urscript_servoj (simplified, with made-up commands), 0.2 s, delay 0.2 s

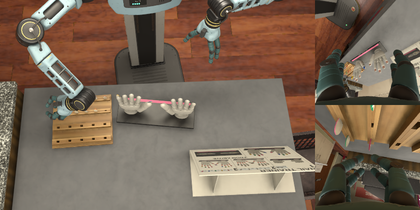R joints 99 54 -129 96 -115 99 -134, 429 -463 89, -18 -73 -66, 98 -8 -18, 15, tips 18 -15 131, 19 15 131, -19 15 131, -19 -15 131. L joints 85 70 -61 139 103 -93 -74, 343 174 276, 15 -21 -97, 81 58 0, 112, tips 18 66 131, 19 -66 131, -19 -66 131, -19 66 131. Torso joints 719. Base. Camera 994 -103 1445, -35 6 -93, 16 99 0
right: servoj([1.7231, 0.9410, -2.2522, 1.6771, -2.0021, 1.7294, -2.3389])
right: rq_move(222)
right: set_thumb([0.018, -0.015, 0.131])
right: set_index([0.019, 0.015, 0.131])
right: set_middle([-0.019, 0.015, 0.131])
right: set_ring([-0.019, -0.015, 0.131])
left: servoj([1.4784, 1.2186, -1.0562, 2.4221, 1.8035, -1.6171, -1.2916])
left: rq_move(0)
left: set_thumb([0.018, 0.066, 0.131])
left: set_index([0.019, -0.066, 0.131])
left: set_middle([-0.019, -0.066, 0.131])
left: set_ring([-0.019, 0.066, 0.131])
set_torso([0.719])
set_base([0.000, 0.000, 0.0000])

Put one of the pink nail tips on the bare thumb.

right: servoj([1.6730, 0.9165, -2.2595, 1.6380, -2.0166, 1.6840, -2.3271])
right: set_thumb([0.018, -0.016, 0.131])
set_base([0.000, 0.000, -0.0002])
